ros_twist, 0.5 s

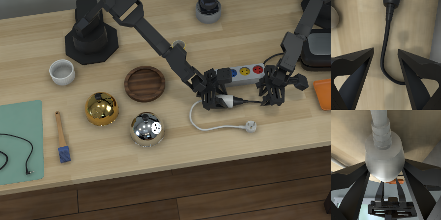R 427 -16 874, 15 63 -76, -98 20 -3, 44. L 445 112 878, -3 -27 -96, -100 8 0, 39. Camera 1440 -293 2523, -52 3 -85, 14 99 -5

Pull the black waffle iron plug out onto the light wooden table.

right_twist: {linear: {x: -0.004, y: 0.005, z: 0.000}, angular: {x: 0.02, y: -0.01, z: 0.03}}
right_gripper: {position: 0.039}
left_twist: {linear: {x: -0.006, y: -0.019, z: 0.004}, angular: {x: -0.04, y: -0.01, z: -0.02}}
left_gripper: {position: 0.045}
